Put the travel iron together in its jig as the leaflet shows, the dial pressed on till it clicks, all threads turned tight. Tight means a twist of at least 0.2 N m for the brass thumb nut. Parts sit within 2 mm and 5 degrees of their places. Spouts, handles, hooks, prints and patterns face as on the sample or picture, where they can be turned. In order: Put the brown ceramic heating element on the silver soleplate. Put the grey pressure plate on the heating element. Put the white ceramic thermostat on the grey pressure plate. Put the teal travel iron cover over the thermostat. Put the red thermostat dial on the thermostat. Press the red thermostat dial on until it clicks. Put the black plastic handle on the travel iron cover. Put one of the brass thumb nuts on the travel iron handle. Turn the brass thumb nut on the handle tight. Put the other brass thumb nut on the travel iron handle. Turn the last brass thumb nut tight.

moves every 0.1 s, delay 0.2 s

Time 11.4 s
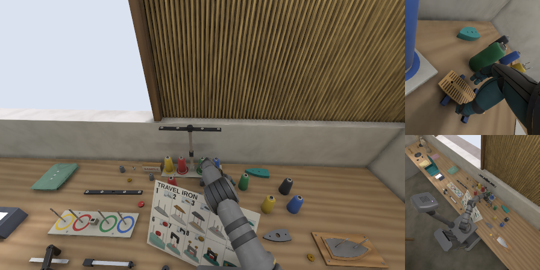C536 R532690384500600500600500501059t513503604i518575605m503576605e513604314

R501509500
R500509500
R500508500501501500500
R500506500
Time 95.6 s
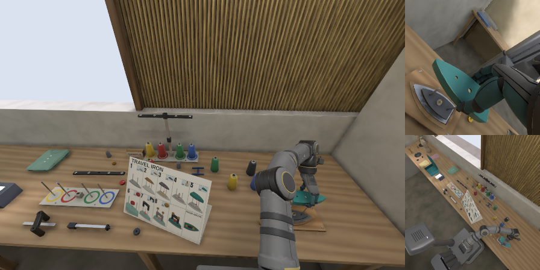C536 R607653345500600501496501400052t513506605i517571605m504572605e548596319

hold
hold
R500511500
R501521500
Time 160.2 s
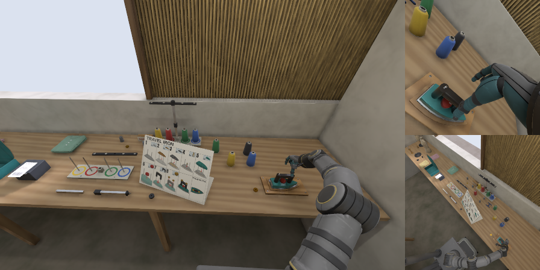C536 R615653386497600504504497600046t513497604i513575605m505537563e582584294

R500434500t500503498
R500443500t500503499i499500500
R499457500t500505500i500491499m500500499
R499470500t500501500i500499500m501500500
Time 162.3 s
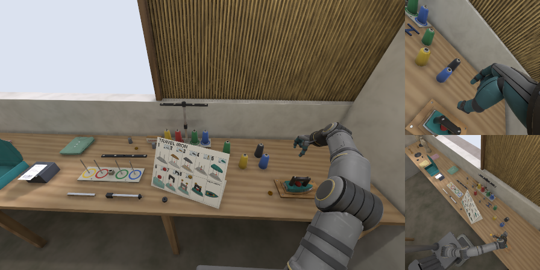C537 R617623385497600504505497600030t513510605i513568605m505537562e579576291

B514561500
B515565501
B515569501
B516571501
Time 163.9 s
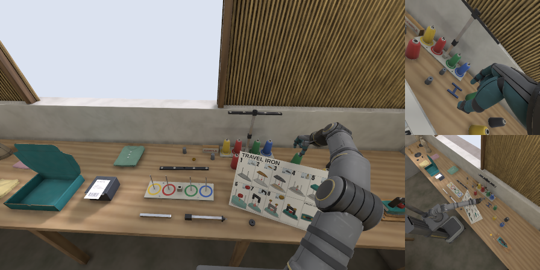C536 R613625389497600503504497600030t513510605i513568605m505537562e579579294

B515563500
B514560500
B513555501
B511551501
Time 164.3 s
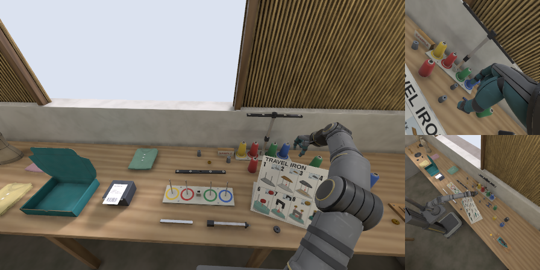C536 R615625390497600503504497600030t513510605i513568605m505537562e579579296

B510546500
B509541500
B508536500
B507530500
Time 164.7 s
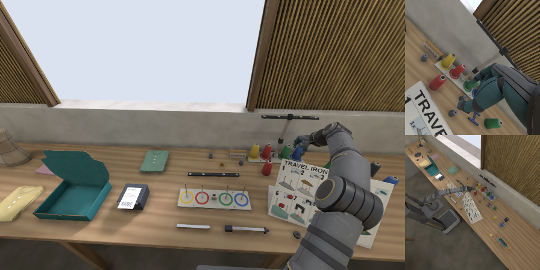C537 R614627391497600503504497600030t513510605i513568605m505537562e577581296

B506524500
B504518501
B503512501
hold
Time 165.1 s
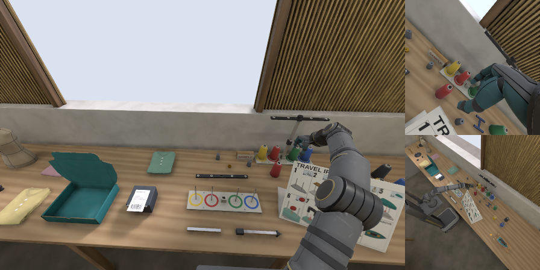C536 R617624390497600503504497600030t513510605i513568605m505537562e580577296

B508501500
B520500500
B532500500
B534500500
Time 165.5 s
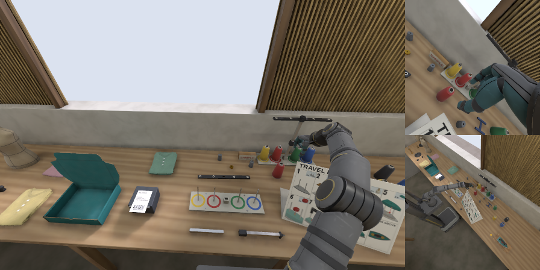C537 R618628385497600504505496600030t513510605i513568605m505537562e579582291

B523500500
hold
hold
hold
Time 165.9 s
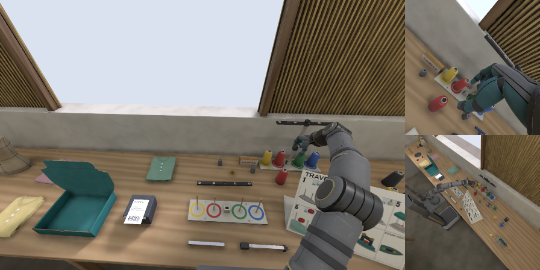C537 R614627382497600503505497600030t513510605i513568605m505537562e575580287

hold
hold
hold
hold
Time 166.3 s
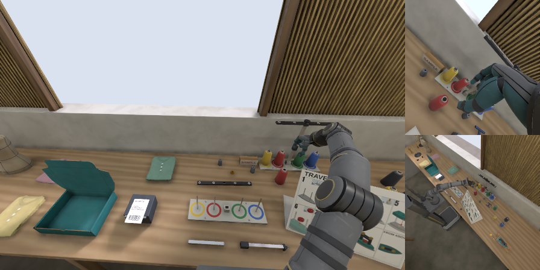C536 R615623385497600503504497600030t513510605i513568605m505537562e576577291

R492508505500499500500
R483517511500498500500
R471528518499497500500
R461537523499495499500
R452545527499494499500
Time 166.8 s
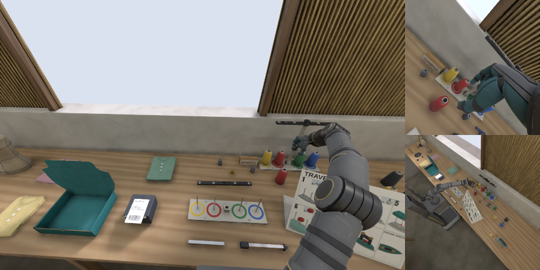C536 R613625386497600504503497600030t513510605i513568605m505537562e576577291

R444551529499493499500
R440554529499493499500
R437556528500493499500
R436556526500493499500
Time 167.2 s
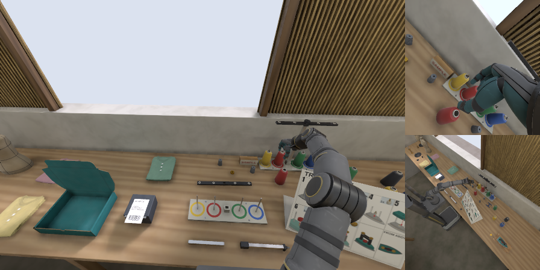C536 R600637393498600502498498600030t513510605i513568605m505537562e573579296

R434555524500493499500
R434555522499493499500
R433556519499493499500
R433556517499493499500
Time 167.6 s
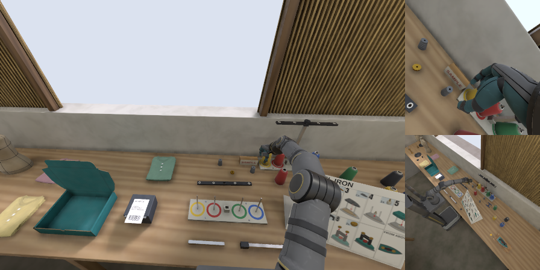C536 R581654402499600501490499600030t513510605i513568605m505537562e567585303

R434555514500494499500
R441549511500494499500
R451543508500495500500
R467535505
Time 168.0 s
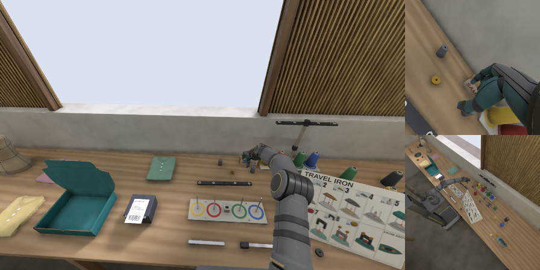C536 R560671407500600500483500599030t513510605i513568605m505537562e559593310

R481528503
R492519501
hold
hold
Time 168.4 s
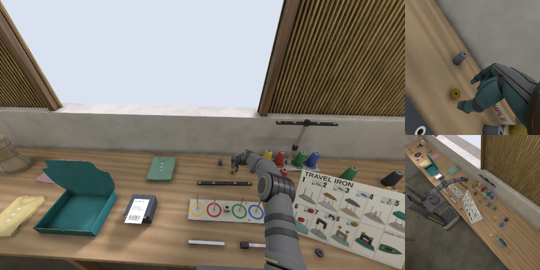C536 R548682409500600500479500598030t513510605i513568605m505537562e554601314

hold
R500501500
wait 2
R500503500500499500500
R500505499
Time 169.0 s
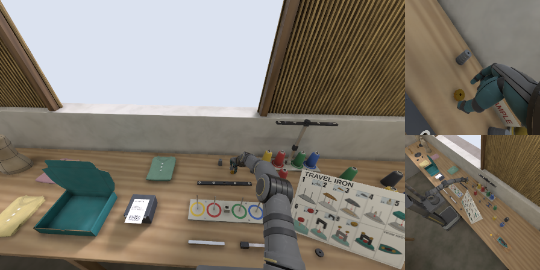C536 R547685409500600500479500598030t513510605i513568605m505537562e553603315

R500507499500498500500
R501508499
R501508500500498499500
R501508500500498499500
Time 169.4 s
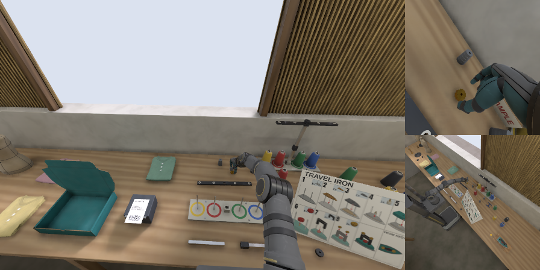C536 R547686409500600500478500597030t513510605i513568605m505537562e554603315

R500508500
R500508500
R500509500
R500509500
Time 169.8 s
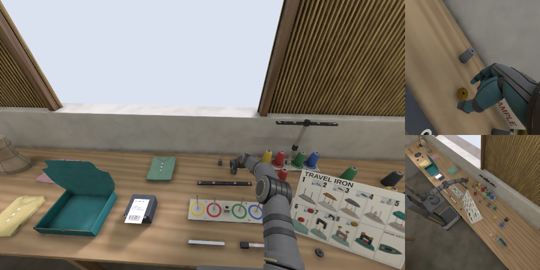C536 R547688409501600500476500597030t513510605i513568605m505537562e554605315

R500508500
R500508500
R500508500
R500508500
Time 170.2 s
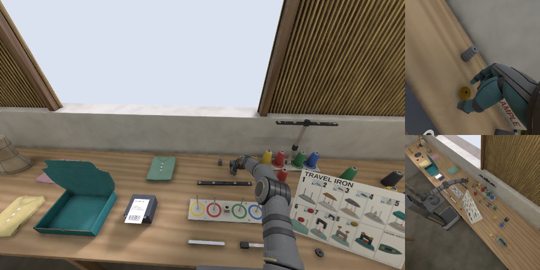C536 R547691409501600500476500597030t513510605i513568605m505537562e554607315

hold
hold
hold
hold
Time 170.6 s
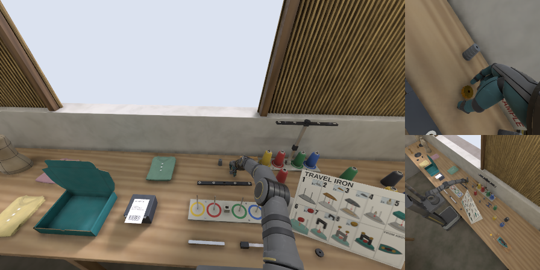C536 R547692409501600500476500597030t513510605i513568605m505537562e554609316

Rt500505500i500495500
hold
Ri500495500
Rt500504500i500496500
Rt500504500i500496500
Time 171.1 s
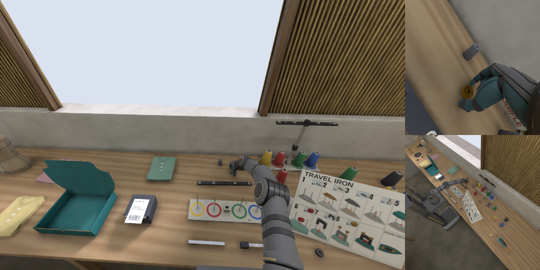C536 R547693409501600500476500597024t513514605i513564605m505537562e554609316

Rt500504500i500496500
Rt500504500i500496500
Rt499504500i499496500
Rt499504500i499496500
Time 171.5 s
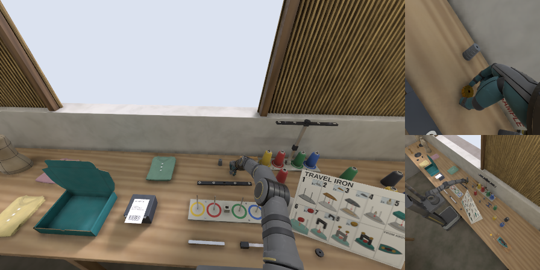C536 R547693409501600500476500597018t513518605i513560605m505537562e554609316

Rt500504500i500496500
Rt500505500i500495500
Rt500501500i500498500
Rt501506498i501494498m500500499
Rt501511497i502489497m501500497
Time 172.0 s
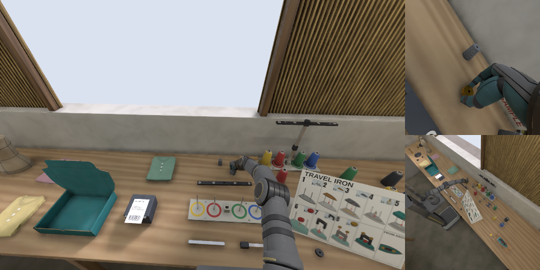C536 R547693409501600500476500597012t513522605i513557606m505537562e554609316

Rt501514496i502487496
Rm500500497
Rt501514496i502487496m500500497
hold
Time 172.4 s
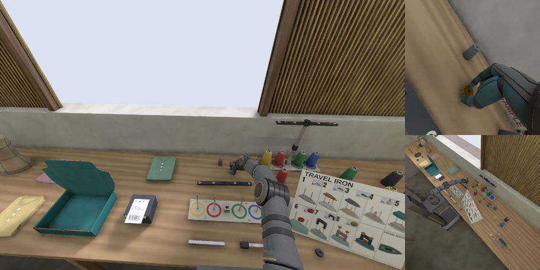C536 R547693409501600500476500597011t513523604i513555605m506537560e554609316

R501495499m500500497
R500484500
R500469500
R500454500i501487496m500500498
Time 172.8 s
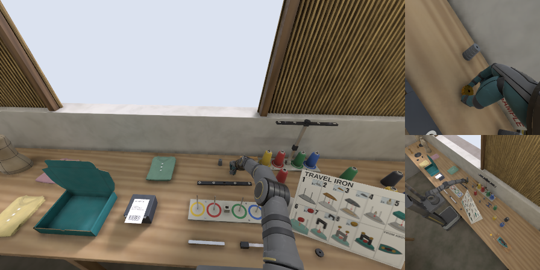C536 R547692409501600500476500597010t513523604i514555605m505537556e554609315

R500441500
R501430500
R501423499m500501498
R501419499
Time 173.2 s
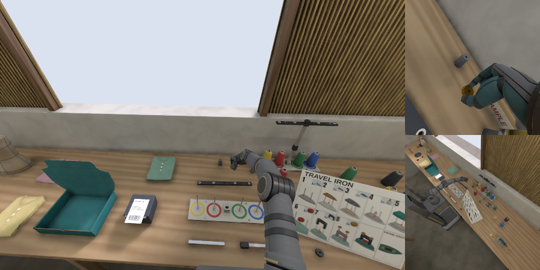C536 R547678409501600500476500597010t513523604i513555605m505537554e554600314

R500424499
R500433499
R500447500
R500461500
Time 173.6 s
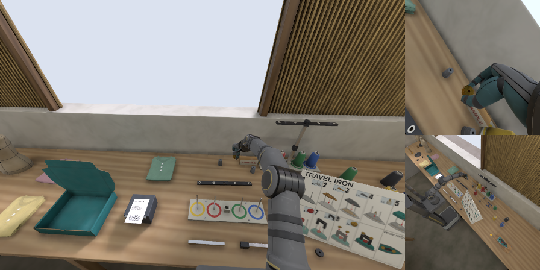C536 R547654409501600500476500597011t513523604i513555605m505538553e553587310

R500475500
hold
hold
R501499500
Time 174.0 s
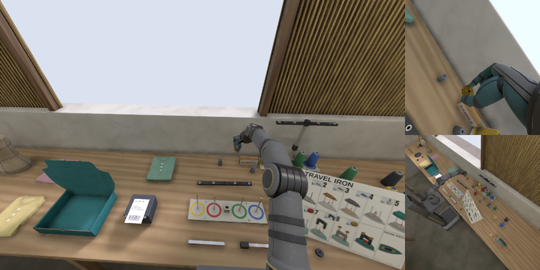C536 R547642409501600500476500597011t513523604i513555605m505538553e551582307

hold
hold
hold
B496500499
B485500498
